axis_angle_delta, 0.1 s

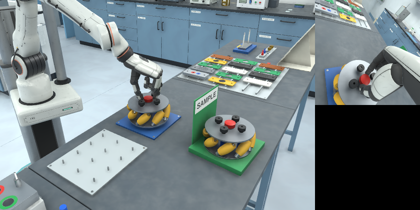R 539 361 114, -1 0 -100, 38 93 0, 20, tips 21 38 176, 21 94 178, 9 64 89, -15 61 79, -31 60 72. Camera 1399 -117 616, -75 45 -48, 53 85 -2

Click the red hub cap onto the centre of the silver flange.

position: 0.0 -0.1 1.9; rotation: -0.97 0.14 -0.20 0.1; gripper: 2.3; thumb: 0.0 -0.3 0.0; index: 0.0 0.0 0.0; middle: 0.0 0.0 0.0; ring: 0.0 0.1 0.0; little: 0.1 0.0 0.0
